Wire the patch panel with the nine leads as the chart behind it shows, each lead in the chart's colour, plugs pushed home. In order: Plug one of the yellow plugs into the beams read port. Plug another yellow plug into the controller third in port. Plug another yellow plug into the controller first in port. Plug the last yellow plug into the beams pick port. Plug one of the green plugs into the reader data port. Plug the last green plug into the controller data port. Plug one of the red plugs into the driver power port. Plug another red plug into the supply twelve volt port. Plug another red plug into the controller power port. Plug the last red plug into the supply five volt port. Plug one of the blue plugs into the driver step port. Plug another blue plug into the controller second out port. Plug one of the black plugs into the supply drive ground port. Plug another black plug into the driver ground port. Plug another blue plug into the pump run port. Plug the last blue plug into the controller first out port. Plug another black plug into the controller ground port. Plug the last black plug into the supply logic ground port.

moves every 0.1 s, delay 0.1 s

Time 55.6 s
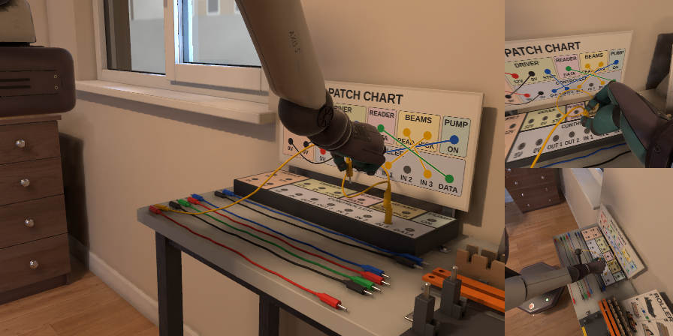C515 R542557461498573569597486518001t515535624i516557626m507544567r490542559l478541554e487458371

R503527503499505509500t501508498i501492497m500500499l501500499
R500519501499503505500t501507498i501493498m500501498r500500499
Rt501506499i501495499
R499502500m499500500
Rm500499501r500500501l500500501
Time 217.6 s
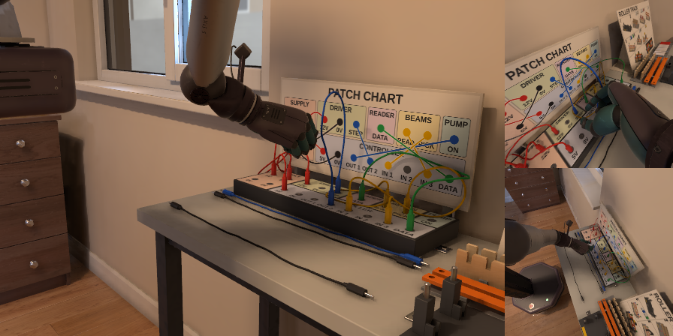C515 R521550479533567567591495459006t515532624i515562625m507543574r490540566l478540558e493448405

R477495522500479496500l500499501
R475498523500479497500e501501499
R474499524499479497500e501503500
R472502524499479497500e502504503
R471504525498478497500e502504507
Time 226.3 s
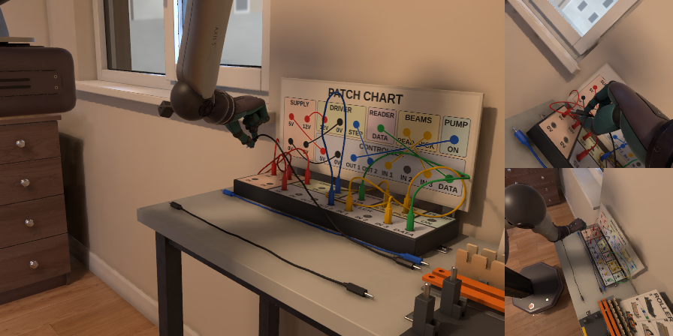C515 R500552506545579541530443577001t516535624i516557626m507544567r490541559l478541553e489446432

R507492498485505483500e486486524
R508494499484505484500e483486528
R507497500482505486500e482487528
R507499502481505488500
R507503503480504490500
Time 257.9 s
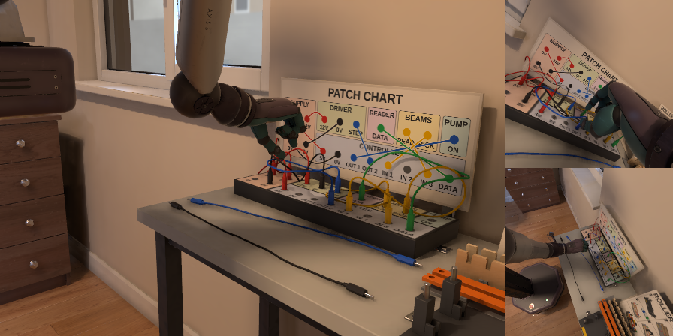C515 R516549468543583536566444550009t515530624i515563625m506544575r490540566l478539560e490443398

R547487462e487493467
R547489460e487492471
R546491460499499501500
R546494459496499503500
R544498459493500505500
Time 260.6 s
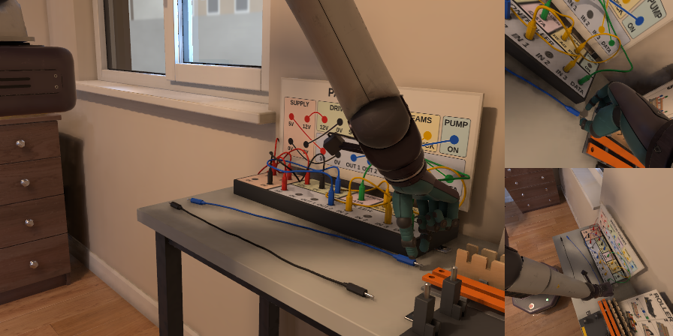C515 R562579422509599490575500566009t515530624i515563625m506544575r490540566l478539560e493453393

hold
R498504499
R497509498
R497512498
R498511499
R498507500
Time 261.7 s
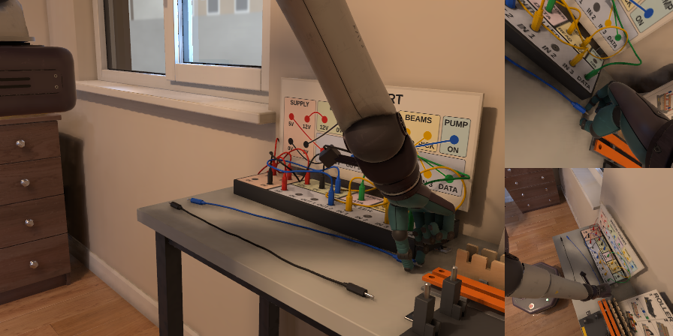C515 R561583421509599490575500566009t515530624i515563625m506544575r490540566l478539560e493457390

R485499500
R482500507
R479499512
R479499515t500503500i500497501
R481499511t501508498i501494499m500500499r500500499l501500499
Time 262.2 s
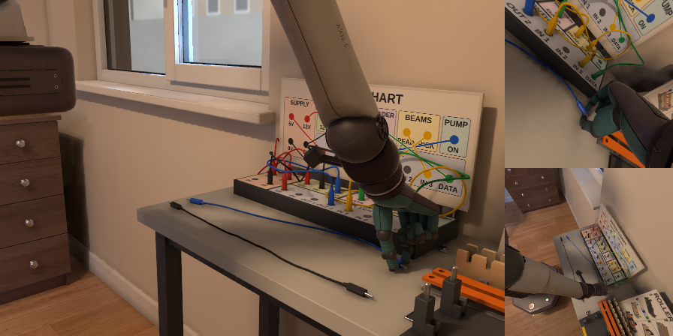C515 R554584422509599490575500566009t515530624i515563625m506544575r490540566l478539560e493453395

R485499506t500503500i500498500m499500500r500501500l501500500
R488499500t500508498i501492497m500500499r500500499l501500499
R491499497t501511497i502489496m500500497r500500497l500500497
R493499497l501500497
R496498498500500499500t501504499i501496499l501500499
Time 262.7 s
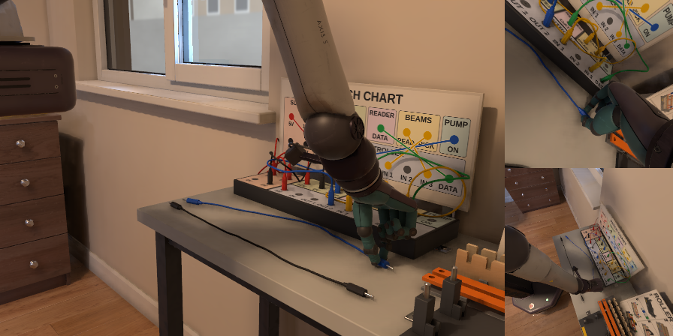C515 R548583424509599490575500566000t515537623i516557624m506544573r490540565l479539558e493450402

R496489498502500497500t500499500i500501500m500500501r500500501l500500501
R497479499505499494500t499496501i499504501m500500502r500500502l500500502
R498473498509498489500t499495501i499504501m500500502
R498475498512497486500t500495502i499505502m500500502r500500502
R497481498513497483500t500496501l500500501
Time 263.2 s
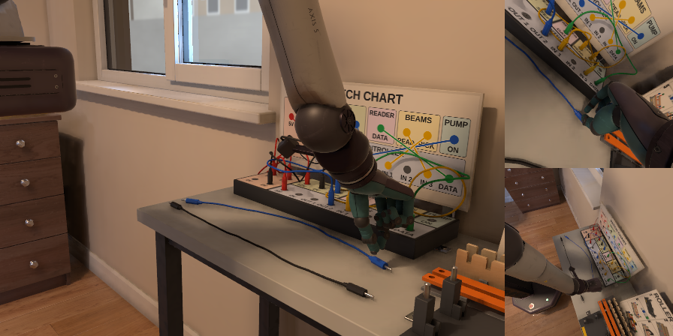C515 R547576424518598497574488567000t515536623i516557624m506544573r490540565l479539559e491445399

R498485498513497482500t500497501i499503501
R497489497512498481500t500498500i500502500
R497491497511499481500i500502500
R498493497510502480500t500499500
R498495497508504480500
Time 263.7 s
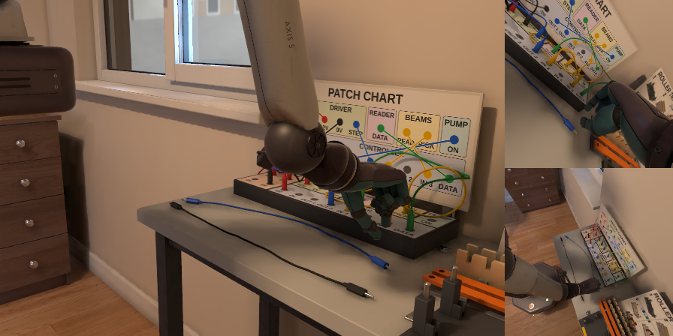C515 R547570424542590514565460564005t515532624i516561625m506544574r490540566l479539559e491449392

R499498498502508482500
R500500499496512485500e505519499
R501503500490514491500
R501506501486514497500
R502506503483513501500
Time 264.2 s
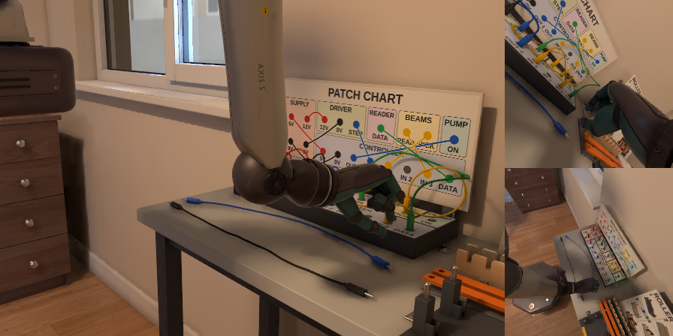C515 R549569422564577508561444556006t515532624i516562625m506544574r490540566l479539559e493458389

R502507504482512504500
R502507504481511506500
R502508504481511507500
R503508505481510507500
R503509505481509508500
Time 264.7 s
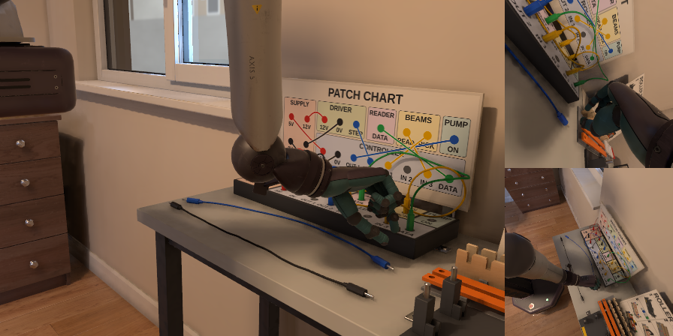C515 R550573422558578475573463557006t515532624i516562625m506544574r490540566l479539559e495455403

R503509505481508508500
R503510506481508509500e498501541
R503511506481507509500
R503511506482506509500
R502507505488504506500
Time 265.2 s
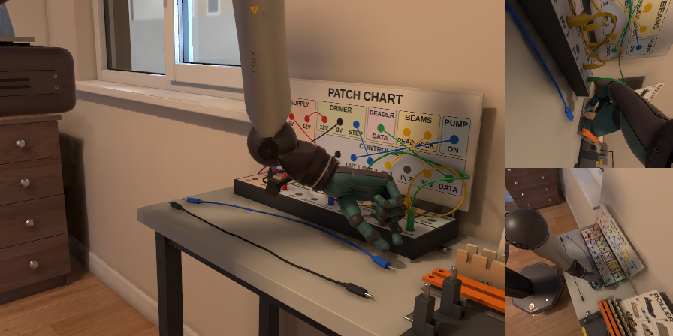C515 R551577424544572447583489554006t515532624i516562625m506544574r490540566l479539559e494454421

hold
hold
hold
hold
hold
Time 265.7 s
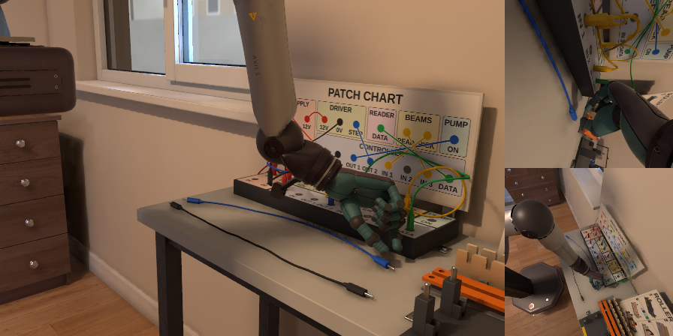C515 R552579425538568438586500552006t515532624i516562625m506544574r490540566l479539559e493456429

hold
R499500499
hold
hold
hold
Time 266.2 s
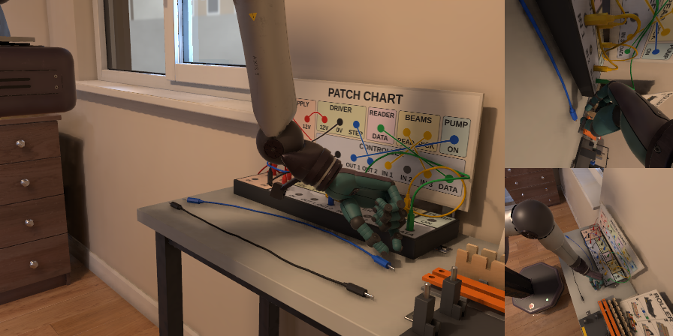C515 R552579425538568438586499552006t515532624i516562625m506544574r490540566l479539559e493456429

R500499499
hold
hold
hold
hold
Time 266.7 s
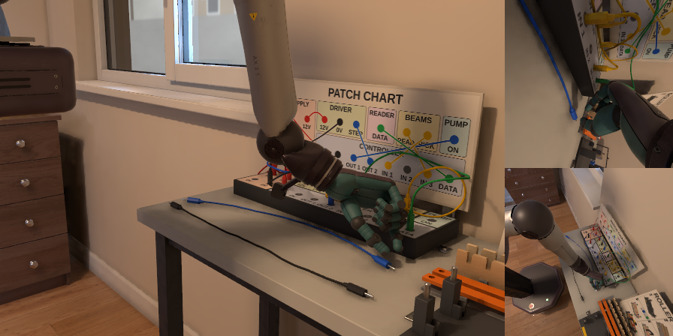C515 R552579424538568438586499552006t515532624i516562625m506544574r490540566l479539559e493456429

hold
hold
hold
hold
hold
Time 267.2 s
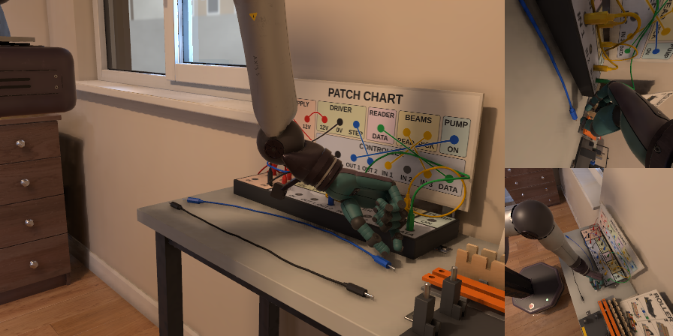C515 R552579424538568438586499552006t515532624i516562625m506544574r490540566l479539559e493456429

hold
hold
hold
hold
hold
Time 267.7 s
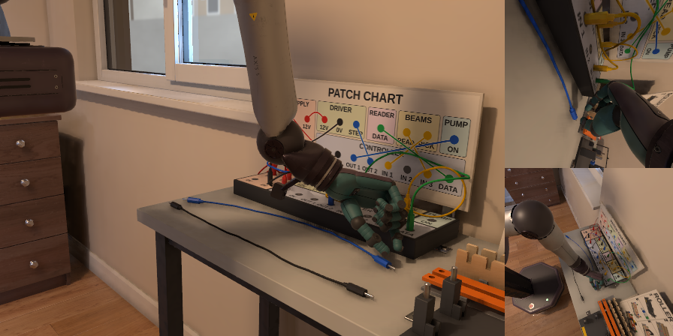C515 R552579424538568438586499552006t515532624i516562625m506544574r490540566l479539559e493456429

R495496502500503499500t500499500i500501500
R491494505500505499500
R490498506500506500500
R492505505500505501500
R495507503
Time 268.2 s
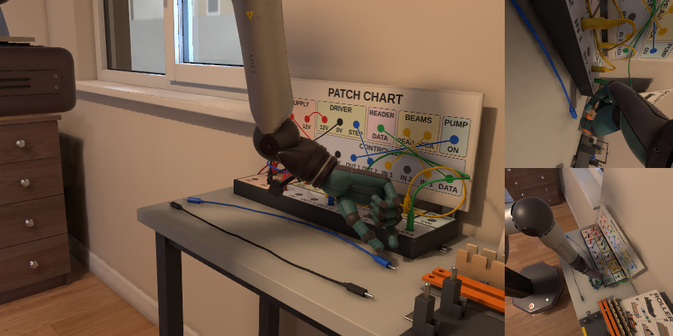C515 R549579426535568436588499547007t515531624i516562625m506544574r490540566l479539559e493456431

hold
hold
hold
hold
hold
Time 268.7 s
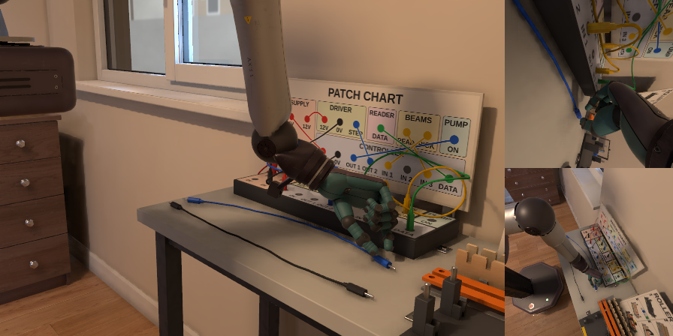C515 R548580426533568435589500545007t515531624i516562625m506544574r490540566l479539559e493457432

hold
R499499500
hold
hold
hold
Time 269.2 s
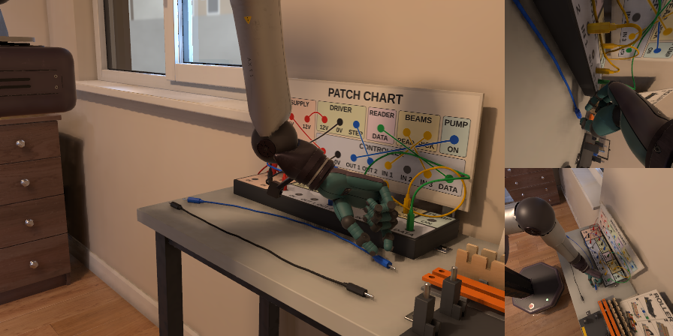C515 R548580426533568435589500545007t515531624i516562625m506544574r490540566l479539559e493456432

hold
hold
R499504499
R499509499
R499513499
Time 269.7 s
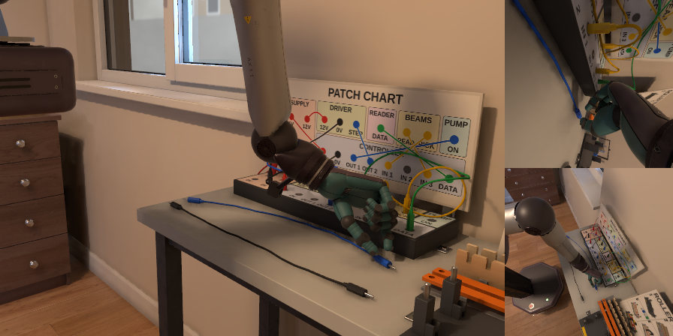C515 R548580426533568435589500545007t515531624i516562625m506544574r490540566l479539559e493457432

R499513500
hold
R499504499
R499502499500501500500t500501500i499502501
Rt501505499i500497500m500500499r500501499l500500499
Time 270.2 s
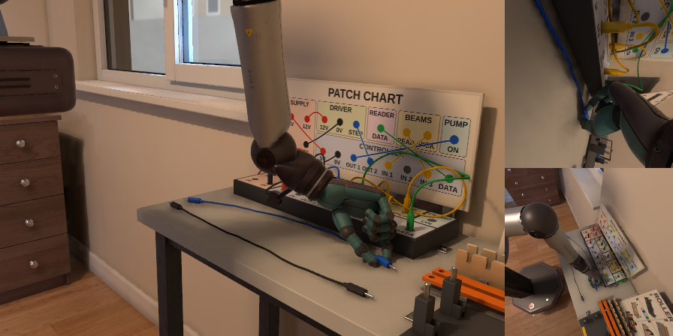C515 R548585426534568435589499545007t514531624i516562625m506544574r490540566l479539559e494461433

Rt502510498i501493498m500500497r500500497l500500497
Rt501510497i501492497l501500497
Rt501509497i501491497m500500497r500500497
R498499499t501507498m500500497r500500497l501501498
R497488499500499501500i501492498m500500497r500500497l500500498
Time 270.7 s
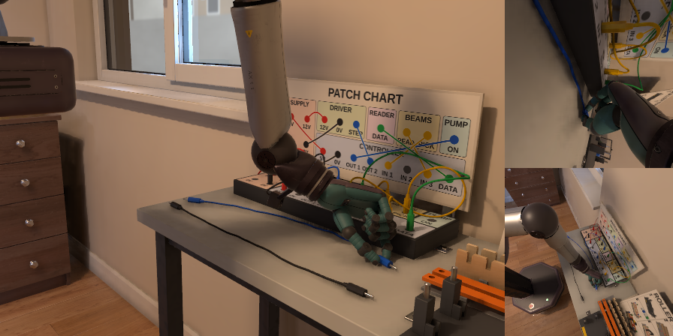C515 R549585426533568435589499545000t515537623i516560624m506544571r490540563l479539556e494461433

R497473500m500500497r500500497l500500498
R497455503501497501500t501504499i501496499m500500497r500500497l500500498e489456491
R496445506503495502500t500501500i500499500m500500497r500501498l500501498
R494440510505492502500l500501499
R494441515506490501500t500503499i500498499r499502500l500501500
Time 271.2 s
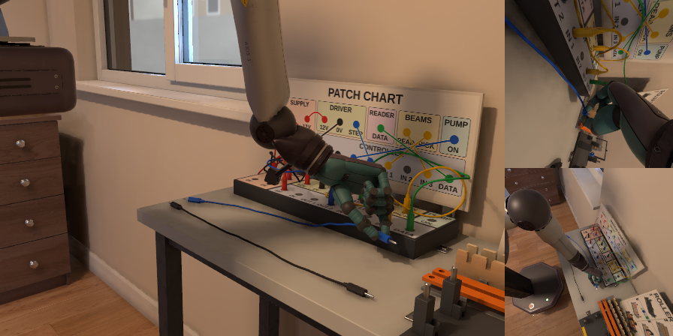C515 R547569428535570438587500549001t515536623i516559625m507544566r491540558l479540553e488443429

R496451522508488497500t501504499i501496499m500500499r499502499l500501500e480458482
R500466527509488493500t501506498i501495498m500500498l500501499e490479483
R504495526508490488500t501506498i501494498r500501498
R507521523507493484500t501507498i501493498m500501498
R506542517505496485500t501508498i501493498l500500499
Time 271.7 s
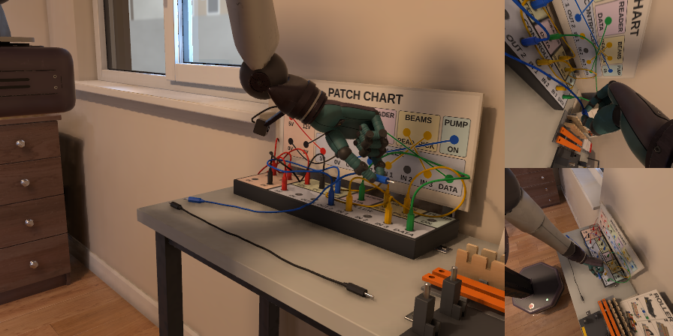C515 R547554438548573452578489561000t515537623i516559624m507544564r490542557l478541552e484433424

R504549513503498487500i501492498
R502545507502499492500e519557509
R500537503501499495500t501508497i501491497r500501499e513544505
R500522500t500505498i500494498
Rt500502499i500497499m500499501r500500501
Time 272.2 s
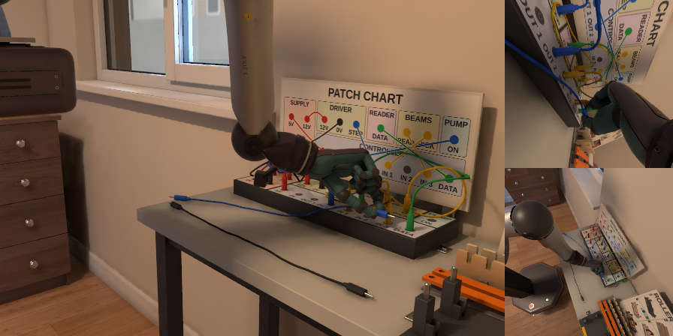C515 R550572443562566457573473563000t515537623i516559625m507545563r490543556l478541551e494457428

Rm500499502r500499502l501500502
Ri500498499m500499503l501499502
Rt500504499r500499502
R499500499t500503500i500498500l500499501
R499501499m500500502l500500501
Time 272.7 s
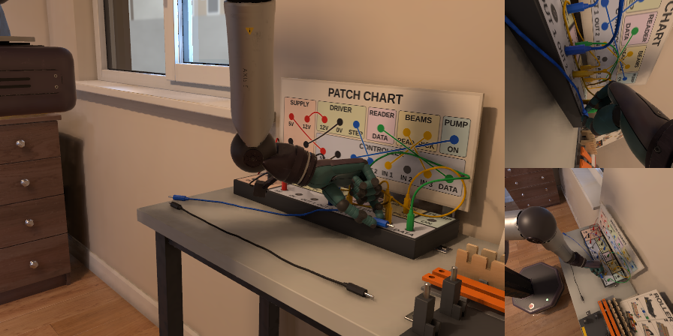C515 R550575443562566457572472563000t515536623i516559625m507544566r490542559l479541553e495460428

R499503499r500500501l500500501
R500504500i501496499
R500505500r500500501l501500501
Ri501497499m500500501r500499501
Rt502502500m500500502r500499502l500500502
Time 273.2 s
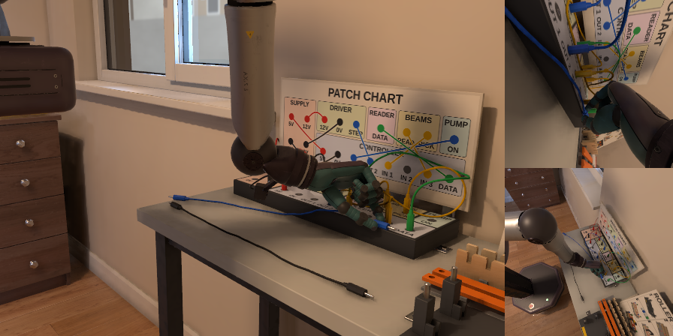C515 R550576443563565457572472563000t514537624i516560625m507544568r490542560l479540554e495461428

Rt502501500i500498500
Rm499500502r500500502l500499502
hold
Ri500497499m500500502
R498494499502500500500t501503499i501494498m500500501
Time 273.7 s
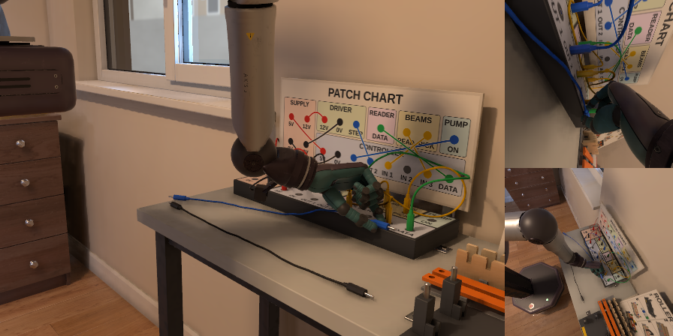C515 R550577443562566457572472563001t515537624i516561626m506544570r490541563l479539557e495462429

R497481498507498499500m500500499r500500499l500501499
R498469497512496498500t500505498i501494498m500500498r500500498l500501498
R500464495516493498500m500500497
R503465493519492498500t500506499r500501498e496473462
R505467492521492499500t501507498i501493498m500500498l501500498e496479457
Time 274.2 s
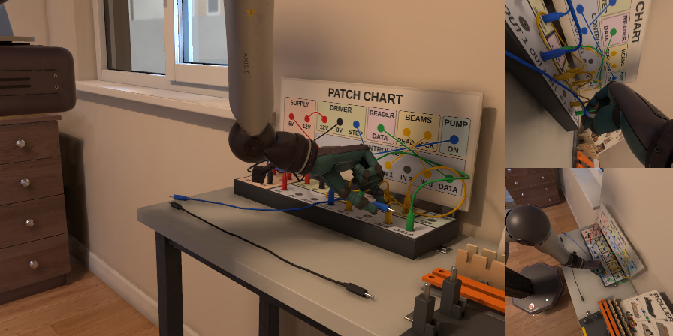C515 R550567443566570471568462562000t515536624i516559625m506544569r490541561l478540555e494455423

R507470492522492501500t501509498i501492498m500500497r499501498l500501498
R508472494521491502500t501510497i501491497r499501497l500501498
R510473495521491503500t501510497i501490497m500500497l500501498
R511475496521491504500t501511496i502489496m500501498r500501498
R512476497521492506500m500501498r500501498
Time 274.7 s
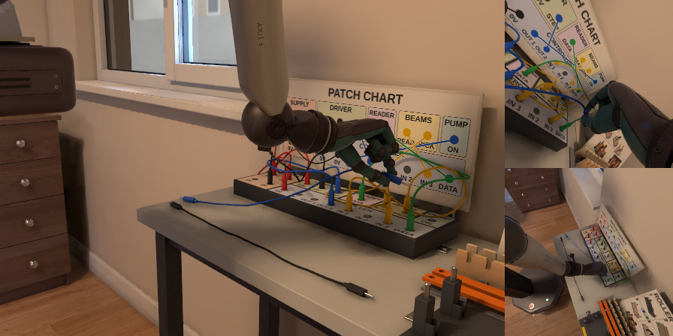C515 R554553442565576507562443554000t515537624i516559625m506544564r490543557l478542552e491445401

R514478498520493508500l500500499
R515481499519493510500t501510497i501491497m500500499
R516484501519494512500t501509497i501492497
R516486502518495513500t500505499i500495499
R517489504517497515500i500496499m500500501r500499501l501500501
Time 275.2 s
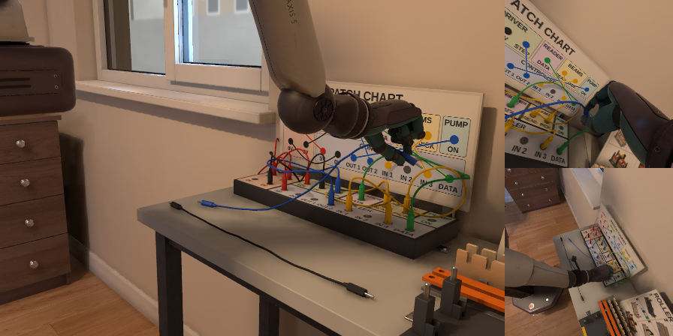C515 R561546443550579536566439542000t515537624i516559625m506545563r490543556l478542551e488443389

R517493505515499516500m500499502r500499502l501499502
R518496505514500517500m500499503r500499502
R517499506514502518500i501495498
R516503505513503519500r500500501l500500501e502513490
R515506506511505519500t501506498i501494498
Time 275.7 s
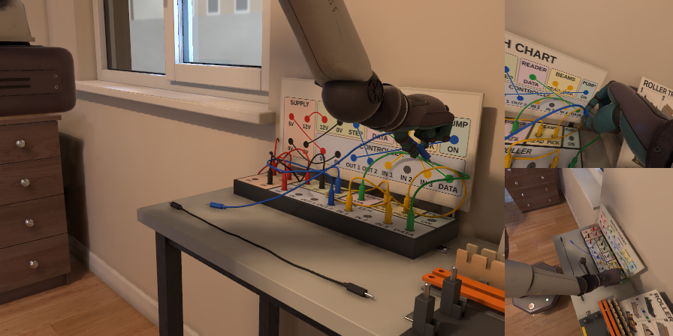C515 R568545446529580553582451530000t515536624i516559625m507544566r490542558l478541553e488446384

R515509506510507519500t501505498i501495499m500500501
R514511506509508519500t501506498i501494499
R513514505509509519500t501505499i501495499
R512517504508510518500
R511520503508511518500
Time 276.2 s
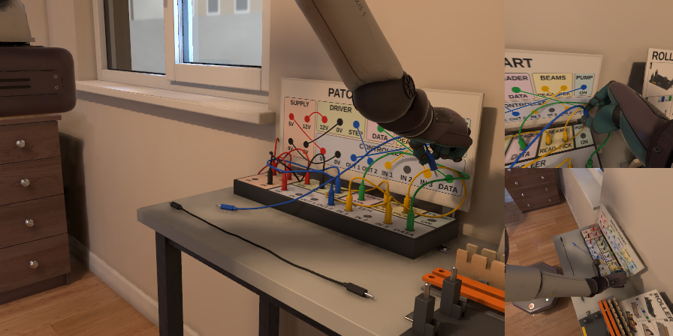C515 R574551449512578562596474514000t515536624i516560626m507544567r490542559l478541553e491453385

R510524503507512517500
R509529502507513517500
R507532502505512514500
R505531501504509510500
R502525501502505506500
